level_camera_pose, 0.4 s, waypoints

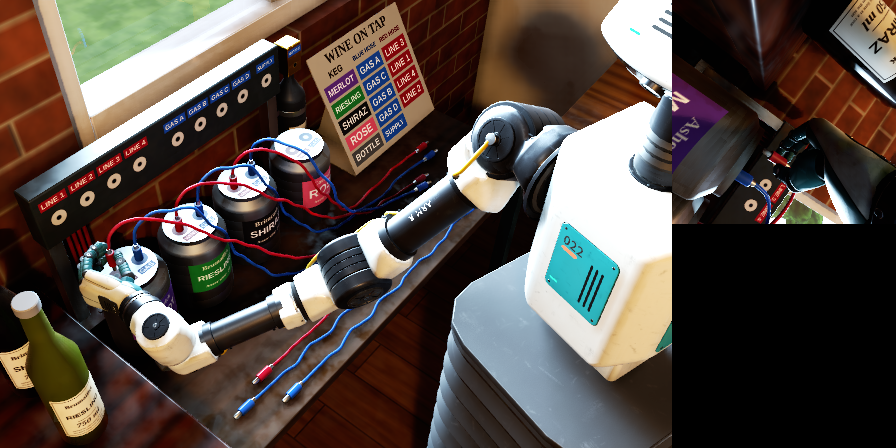R -380 946 828, -12 4 99, -99 3 -12, 10, tips 16 37 123, 22 62 126, 4 61 126, -12 54 122, -27 56 109. Base. Camera 1187, 1 72 69, 100 -1 0
R405736457488504599401503488010t500500500i500500500m500500500r500500500l500500500 B500500500

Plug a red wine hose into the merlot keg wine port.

R406738457465501594406506465000t502519493i498487496m500492497l500501500
